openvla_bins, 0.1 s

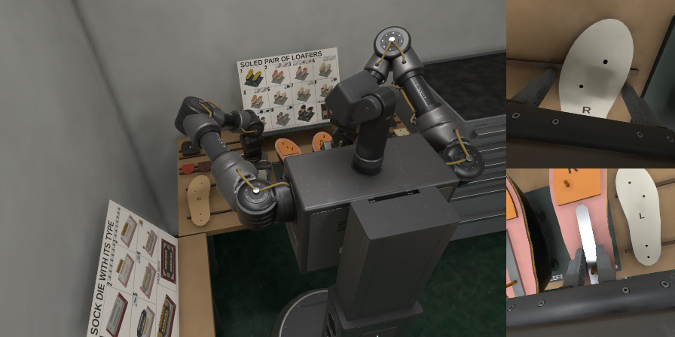R 291 -31 1298, -2 39 92, 98 -16 8, 17. L 11 44 1445, 8 71 70, 100 -7 -3, 103. Base. Camera 1057, -7 -71 -70

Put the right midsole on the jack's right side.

128 128 128 128 128 128 0 128 128 128 128 128 128 147 128 128 128
